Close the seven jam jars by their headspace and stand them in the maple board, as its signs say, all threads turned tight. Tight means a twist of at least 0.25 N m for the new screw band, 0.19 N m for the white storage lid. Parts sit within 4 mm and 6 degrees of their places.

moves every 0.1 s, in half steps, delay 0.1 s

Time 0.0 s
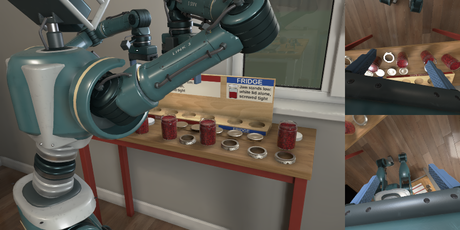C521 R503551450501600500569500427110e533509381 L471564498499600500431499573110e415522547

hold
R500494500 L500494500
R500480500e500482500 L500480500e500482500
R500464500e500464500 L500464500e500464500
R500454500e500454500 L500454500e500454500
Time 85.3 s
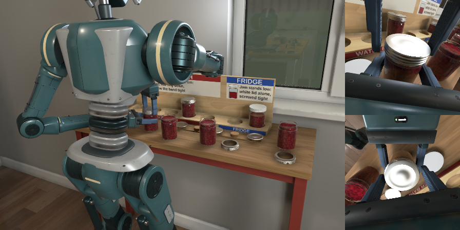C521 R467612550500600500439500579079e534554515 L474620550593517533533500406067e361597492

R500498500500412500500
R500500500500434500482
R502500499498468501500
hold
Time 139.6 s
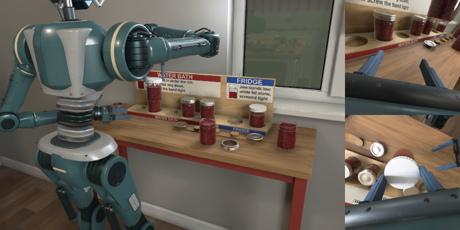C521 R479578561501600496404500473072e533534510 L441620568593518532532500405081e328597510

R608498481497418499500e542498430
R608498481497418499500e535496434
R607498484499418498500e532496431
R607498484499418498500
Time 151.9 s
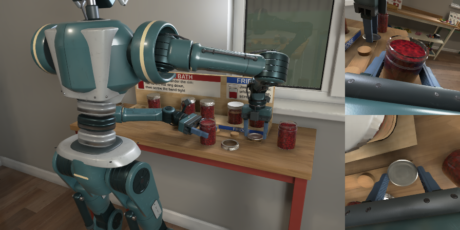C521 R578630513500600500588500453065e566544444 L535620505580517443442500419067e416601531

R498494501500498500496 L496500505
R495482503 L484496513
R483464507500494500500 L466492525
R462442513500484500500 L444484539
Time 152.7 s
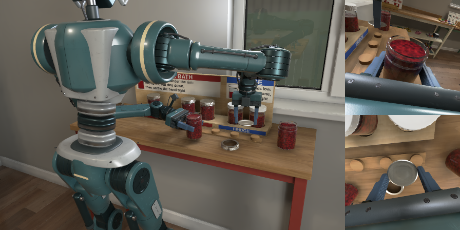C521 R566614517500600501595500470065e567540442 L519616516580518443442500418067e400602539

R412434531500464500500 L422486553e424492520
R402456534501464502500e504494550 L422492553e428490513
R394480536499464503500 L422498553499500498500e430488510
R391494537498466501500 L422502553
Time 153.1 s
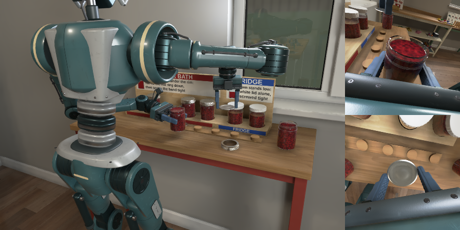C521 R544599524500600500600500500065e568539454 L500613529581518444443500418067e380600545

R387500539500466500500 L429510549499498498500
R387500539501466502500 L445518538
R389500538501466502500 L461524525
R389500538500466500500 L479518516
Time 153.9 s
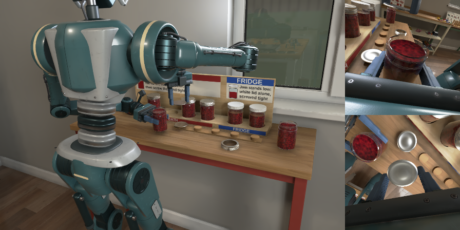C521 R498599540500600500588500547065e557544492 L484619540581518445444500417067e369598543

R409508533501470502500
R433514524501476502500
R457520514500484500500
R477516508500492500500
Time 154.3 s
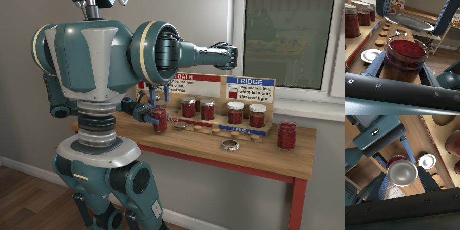C521 R479601546500600500576500565065e545546509 L484619540582517445444500417067e369598543

R487510505501496502500
hold
hold
hold
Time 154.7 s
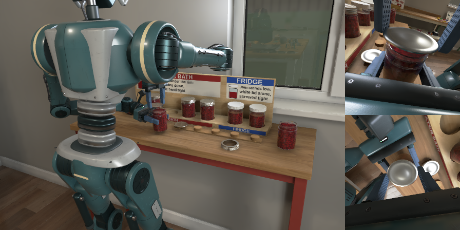C521 R475603548500600500573500569065e542548511 L484619540582517445444500417067e369598543

R506506494
R511514487
R513516486
R512514489
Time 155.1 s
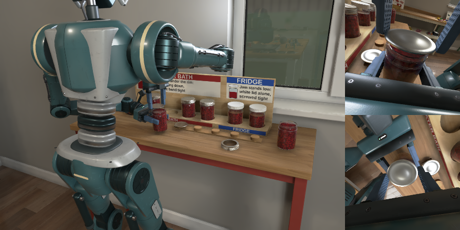C521 R476605546500600500573500569065e543548509 L484619540582517445444500417067e369598543

R506512494
R502508499
hold
R500502500500500500510
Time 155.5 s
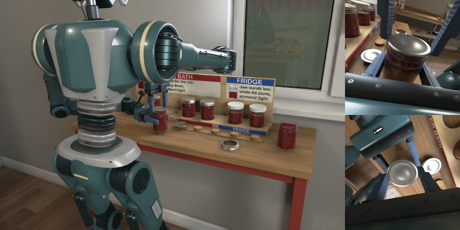C521 R478607545500600500573500569065e544549508 L484619540582518445444499417067e369598543

hold
L500498500
hold
R502498499
R508490494500502500500
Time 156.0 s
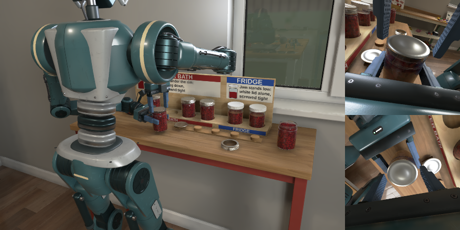C521 R478607545500600500573500569075e544550508 L484619540582517445444500417067e369598543

R519482488500506500500 L500498500
R542482473499514498500
R568488457499520498509
R586494445500526500500
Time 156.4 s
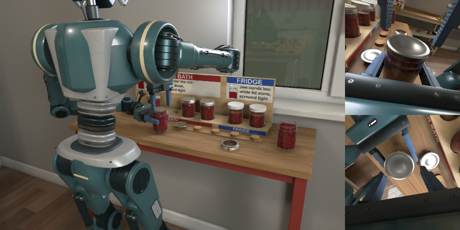C521 R483604542500600500576500565075e549548504 L484619540582517445444500417067e369598543

R595498441500530500500
R598500437500530500500
R598500437499530498500
R599500439499530498500
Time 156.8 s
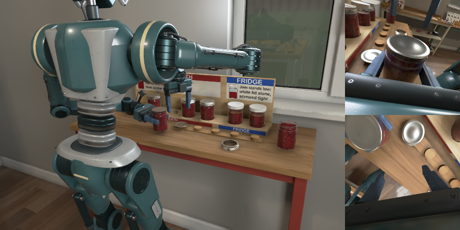C521 R503604530499600500588500547084e562545482 L484619540582517445444500417067e369598543

R599502439499530498500
R596504438499530498500
R594510439500530500500
R586532445500530500500
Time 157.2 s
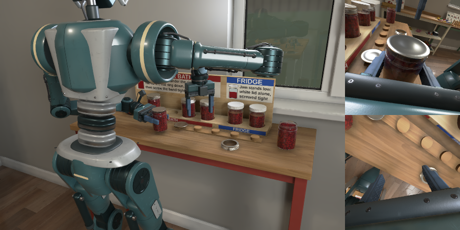C521 R524604517500600500597500526084e568541454 L484619540582517445444500417067e369598543

R578556452499530498500
R570568456499528498500
R561566461499526498500
R548554470500522500500
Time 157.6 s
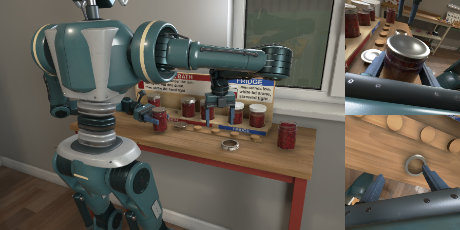C521 R542615506500600500600500504084e566539436 L484619540582518445444500417067e369598543

R534538480500514500500
R520524487500508500500
R510514493500506500500
R505506497
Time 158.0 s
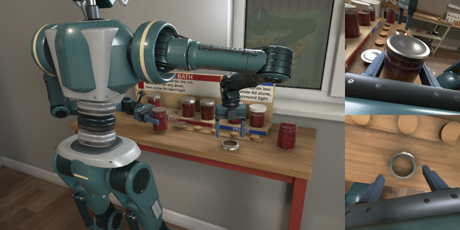C521 R550624501499600500600501492084e565539432 L484619540582518445444500417067e369598543

hold
hold
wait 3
R498498501
hold
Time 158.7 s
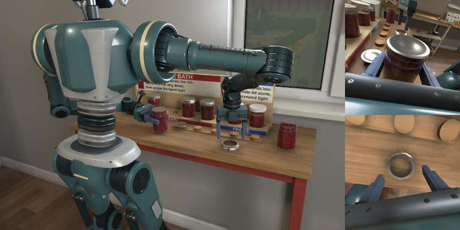C521 R551625501500600500600500490084e565539432 L484619540582517445444500417067e369598543

hold
hold
R497516504
R497532506
R497538504499500498500
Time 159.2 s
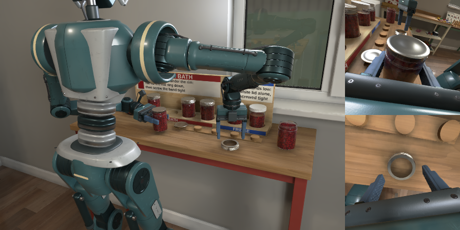C521 R550627501500600500600500491084e565541434 L484619540582517445444500417067e369598543

R499534503
R500524500
R500514500502500499477
hold
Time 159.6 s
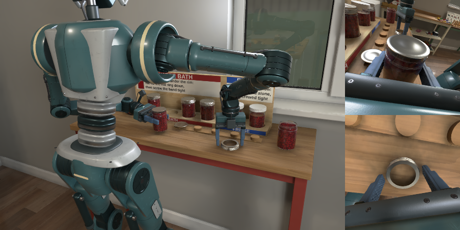C521 R550633502500600500600500491084e565543436 L484619540582517445444500417067e369598543

hold
hold
R500496500
R496484502500498500500
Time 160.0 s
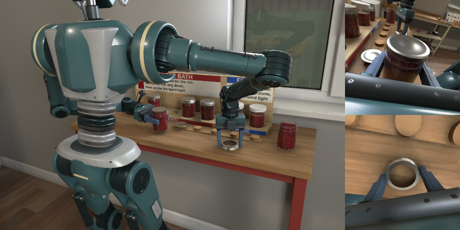C521 R550634502501600500600499491072e565543436 L484619540582517445444500417067e369598543

R489468506500496500500
R469446519500488500500
R449428532500478500500e508486523
R436418541498472501500e510492540
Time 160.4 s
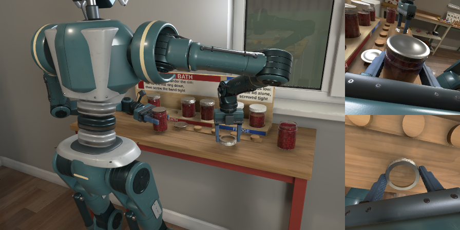C521 R545625505501600501600499497072e566541438 L484619540582518445444500417067e369598543

R429414545498470501500e510498553
R424416545499468503500e508500566
R423420547501468502500e507494578
R417438553500468500500
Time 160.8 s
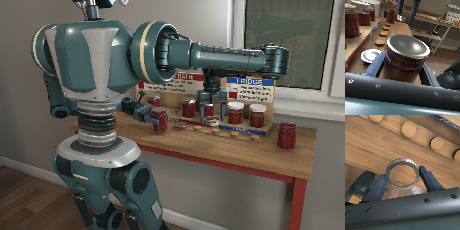C521 R532608513500600500598500518072e567540447 L484619540582517445444500417067e369598543

R410460557500468500500
R403482560501468502500
R398494563501470502500
R394500565500468500500
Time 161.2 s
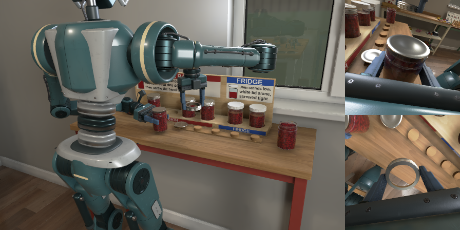C521 R512598525501600500591499541072e566541471 L484619540582518445444500417067e369598544

R394502565500468500500
R398504563501470502500
R406506557501472502500
R428514543501476502500
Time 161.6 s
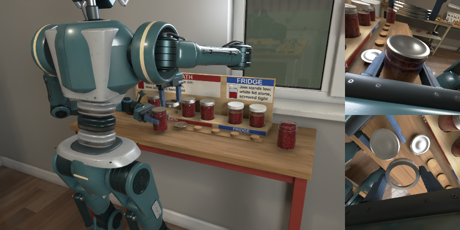C521 R489599538501600500579499561072e554544499 L484619540582518445444500417067e369598544

R451520531501482502500
R471518518501490502500
R485512510501494502500
R493506504
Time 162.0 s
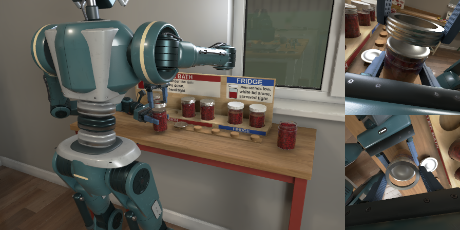C521 R477602546500600500570500572072e544547510 L484619540582517445444500417067e369598544

R498502501
hold
hold
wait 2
R503504496
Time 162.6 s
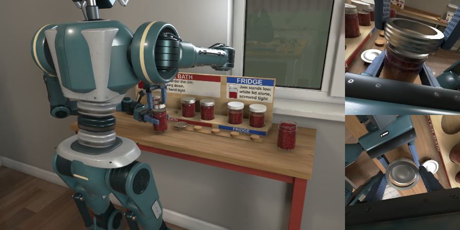C521 R476603546500600500569500572072e543547510 L484619540582517445444500417067e369598544

R504508495
R506508494
R507508496
R504510498
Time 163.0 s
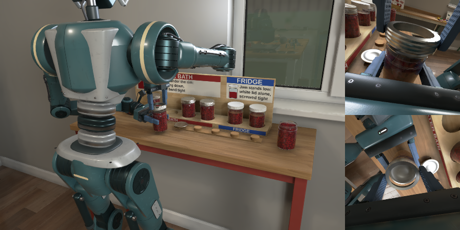C521 R478604545500600500569500572072e544548509 L484619540582517445444500417067e369598544

R502510499499500498500
R499510498
R499510498
R500510500
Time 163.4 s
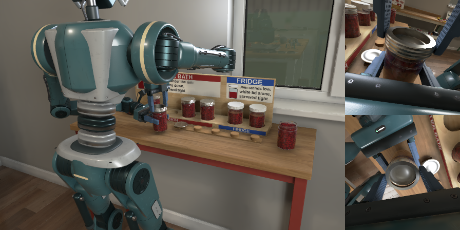C521 R478607545501600500569500572072e544549508 L484619540582517445444500417067e369598544

R500510500
R500506500500516500500 L500498500500498500500
R500504500500540500500 L500498500502494499500
R500502500500570500500 L501496502502490499500
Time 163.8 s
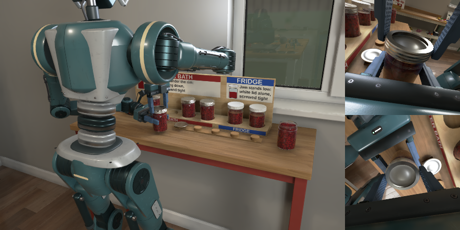C521 R478608545501600500575499566072e544550508 L484619540582518446445499417067e369598543

R500502500500596500500 L501496502501488497500
R500504500500608500500 L501496502502486499500
R502504499500612500500 L501498502500486500500
R502504499499612498500 L500496500500486500500
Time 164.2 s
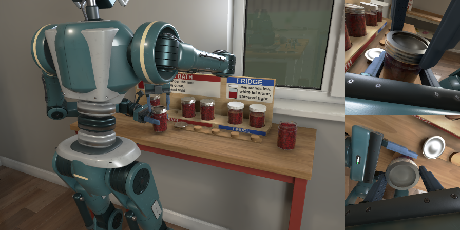C521 R478608545500600500600500502072e544553507 L484619541587518454453500412067e366599541

R502504499499612498500 L501496502500486500500
R502504499501614497500 L501498502500486500500
R502504499501614497500 L501498502502486499500
R502504499499612498500e491530491 L500498500500486500500
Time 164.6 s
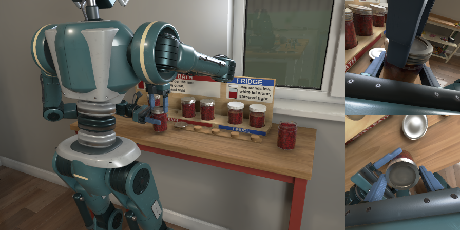C521 R478609545500600500560500420072e543558506 L485619541592517465464500407067e363599537

R502504499499612498500 L501496502500486500500
R502504499498614496500 L501498502503486501500
R502504499498614496500 L499498503503486501500
R500504500499612498500e496508500 L498498501502486499500
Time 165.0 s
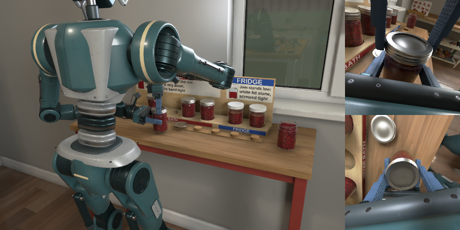C521 R478609545500600500480500402072e541564504 L485619542595518475475499403067e361599534

R500504500499612498500 L498496501502486499500
R502504499499612498500e500498500 L500496500502486499500
R503504501501614497500 L500496500502488499500
R503502501501614497500e500500500 L500496500502488499500
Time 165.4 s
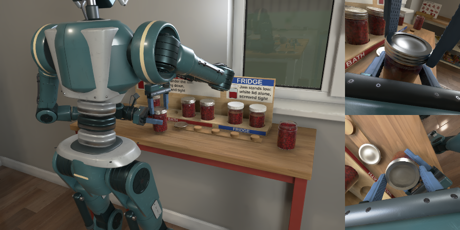C521 R478609545500600500420500440072e541564504 L485619542597518484484500401067e359599532

R500504500499612498500e501498502 L498498501500486500500
R501504502501612497500 L498498501500486500500
R501504502501614497500e499498503 L498498501502486499500e492498498
R503504501500614496500 L500498500500486500500
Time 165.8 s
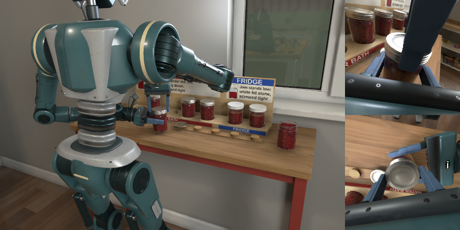C521 R478609545499600500402499519072e541565503 L485619543598517495495500400067e358599530

R503502501500612496500e501496502 L498498501501486502500
R503504501501612497500e500500500 L499498498503486501500e503512455
R503504501501614497500e500498500 L498498501503486501500
R503504501498604496500e499498503 L497498499503488501500
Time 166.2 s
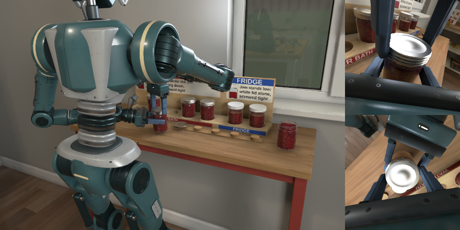C521 R478610545499600500449499586072e541565503 L485619543598517505506499400067e358601525

R503504501498590496500 L497498499503490501500
R503504501499568498500 L497498499503492501500
R503502501499544498500 L497498499504494498500
R503502501499526498500 L497498499504496498500
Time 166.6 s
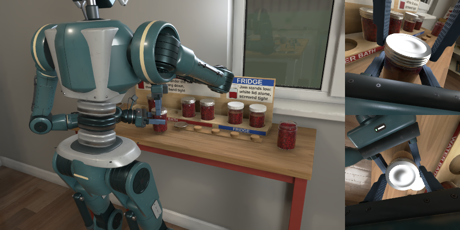C521 R478610545499600500505500600072e541566503 L485619544598518512513499401067e360603514

R503502501499518498500
hold
hold
R501502502500506500500 L500498500500500500500
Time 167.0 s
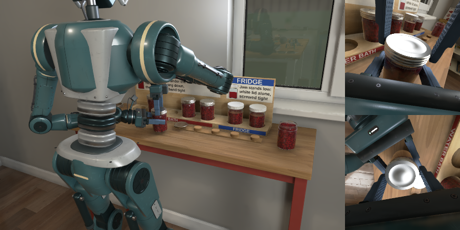C521 R478610545500600500513500599072e540567503 L485619544598517512513500401067e359603514

hold
R501502502
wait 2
L500500500500498500515
hold
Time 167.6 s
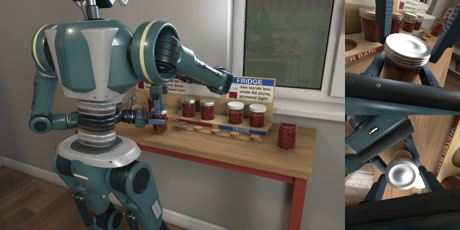C521 R478610545500600500515500599072e540567503 L485619544598518511511499401067e359603515

hold
L497504499
L490504498500498500500
L473502496503496501500
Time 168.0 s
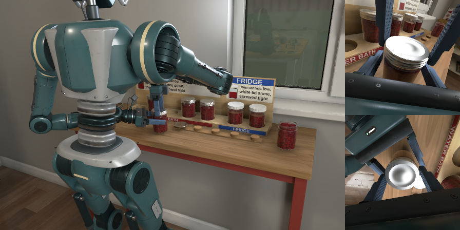C521 R478611545500600500516500599072e540568503 L485619544598517512512499401082e359603514

R500488500500498500500 L457502491
R498472501 L445500491
R497452504500482500500 L447500494
R497432506501454502500e512434527 L463500495
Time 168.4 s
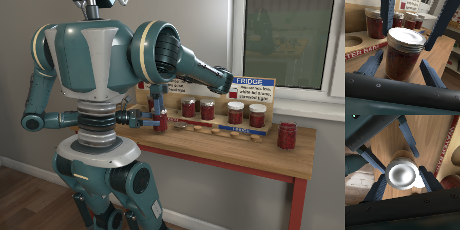C521 R478608545500600500515500599072e540567503 L477619542597518514514500401082e351599515

R496418509499428503500e521404532 L480498497
R497418511499408503500e513408529
R495424512500398504500e506410524
R495428512500394504500e500424518 Le500498504
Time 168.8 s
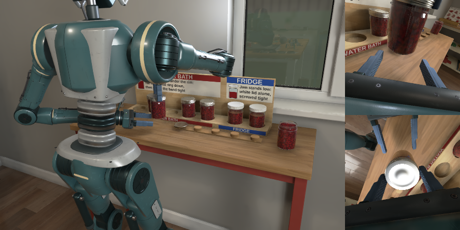C521 R477593547499600499466501594072e543550509 L471619542597518514514500401082e345595518

R495428512499394503500e495428516
R497430511499394503500e493432513
R499436516497396504500e491432509
R502450526496396502500e484446513
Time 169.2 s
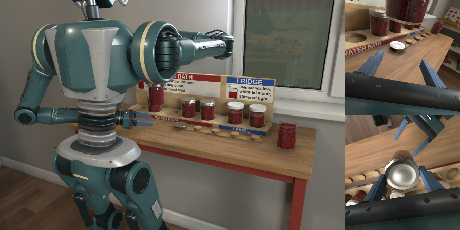C521 R476578549499600497409500541072e542534513 L471619542597518514514500401082e345594519

R507474535498396501500e481474515
R514506543498396501500e484502513 L500500500
R521530548498398501500e486516512
R521542548497398499500e486520512
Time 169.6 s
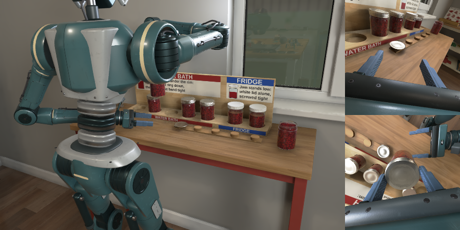C521 R478573556502600494406500466072e538528516 L471619542597518514514500401082e345595519

R520544546499396498500e486518512
R517546545500396500500e487516509
R518546547499398498500
R518544547499398498500
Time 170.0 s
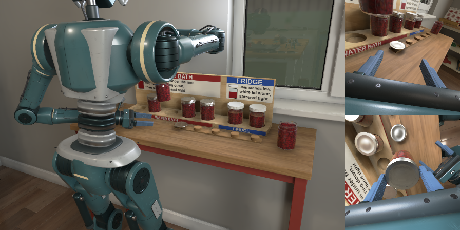C521 R482583567507600497457500410072e535532518 L471619542597518514514500401082e345594519

R517544545499398498500
R517544545502400499500
R517542545502400499500
R517542545502402499500
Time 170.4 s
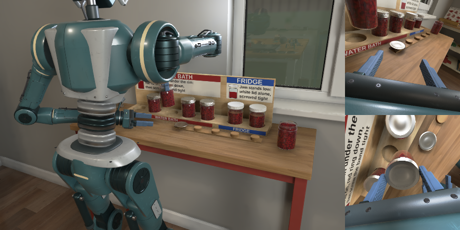C521 R486593577510599503531500405072e533536520 L471619542597518514514500401082e345594519

R513536541502414499500
R510526531502434499500
R506516520502454499500
R504508512502472499500
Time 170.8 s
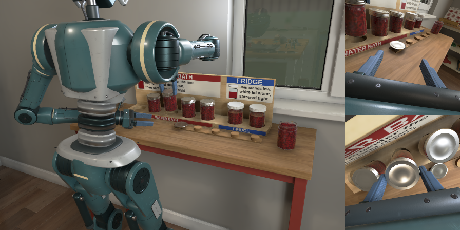C521 R489601586507599509581500441072e531539521 L471619542597518514514500401082e345594519

R503502505502486499500
hold
hold
hold
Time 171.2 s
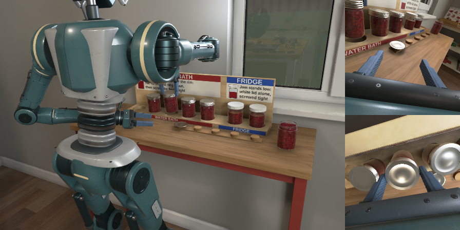C521 R490603588506599511588500453072e531540521 L471619542597518514514500401082e345594519

R499498498
R498500496
R497502495
R498502496
R499504498
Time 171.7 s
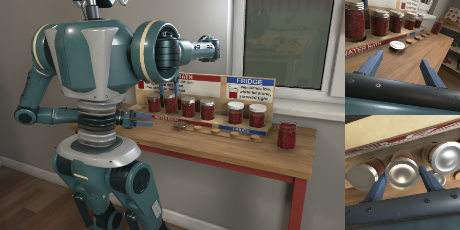C521 R490604587506599511588500453072e531540520 L471619542597518514514500401082e345594519

R499504498
R497502495
R496500493
R498500496498500501500
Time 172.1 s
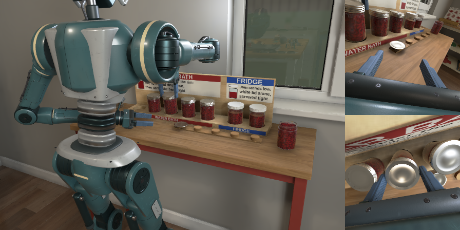C521 R489605586506599511588500453072e532541520 L471619542597518514514500401082e345594519

R500500500495498503500
R500502504491500505500
R502504504491500505500
R502504504493500504500
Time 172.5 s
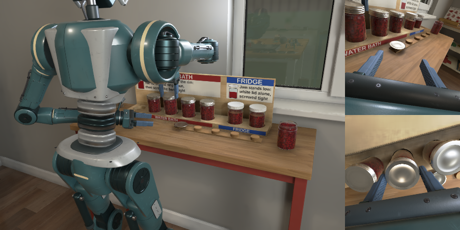C521 R489606587504600506588500453072e530542521 L471619542597518514514500401082e345594519

R503504505495500503500
R503504505495500503500
R503504505495500503500
R502504504496500502500
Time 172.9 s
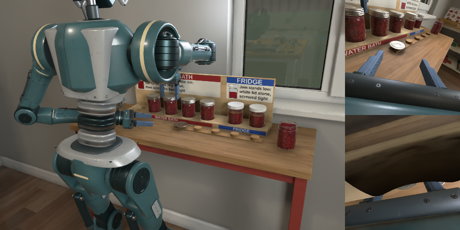C521 R490608588501600502588500453072e528543522 L471619542597518514514500401082e345594519

R502508504498500501510
R501504502498500501509
hold
hold
